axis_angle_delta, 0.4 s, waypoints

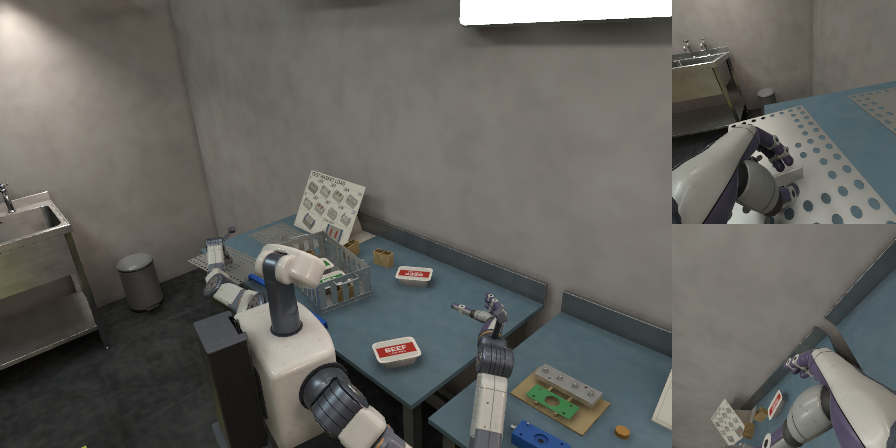R 534 -133 262, 3 100 6, 99 -3 -13, 96, tips 15 -12 123, 21 106 124, 4 106 125, -13 107 122, -28 104 102. L 150 1014 25, 45 24 -86, 30 -95 -10, 22, tips 15 -28 124, 23 -65 126, 6 -65 125, -10 -41 66, -22 -39 60. Base. Camera -254 -949 1013, 40 82 -41, 88 -48 -9

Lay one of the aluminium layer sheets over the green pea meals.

right position: 0.0 0.0 0.0
left position: 0.0 0.0 0.0; gripper: 0.6; thumb: 0.0 -0.9 0.0; index: 0.0 1.0 0.0; middle: 0.0 0.9 0.0; little: 0.0 0.0 0.0
base: 0.0 0.0 0.0
